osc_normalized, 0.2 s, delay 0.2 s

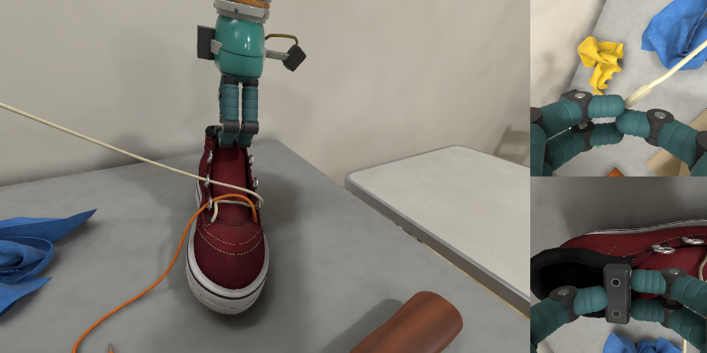R 522 -34 938, 13 15 -98, -99 -8 -15, 14, tips 0 -16 129, 12 15 131, -12 15 129. L 444 339 1124, 39 30 -87, -65 -58 -49, 0, tips 0 7 128, 12 -4 130, -12 -3 130. Base. Head -12 30. Camera 196 -18 1060, 85 -18 -50, -21 -98 0

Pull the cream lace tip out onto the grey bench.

[0.003, -0.002, 0.003, 0.000, 0.000, 0.000, 1.00, 0.000, 0.000, 0.000, 0.000, 0.000, 0.000, 0.000, 0.000, 0.000, 0.000, 0.000, 0.000, 0.000, 0.000, 0.000, 1.00, 0.000, 0.000, 0.000, 0.000, 0.000, 0.000, 0.000, 0.000, 0.000, 0.000, 0.000, 0.000, 0.000, 0.000]
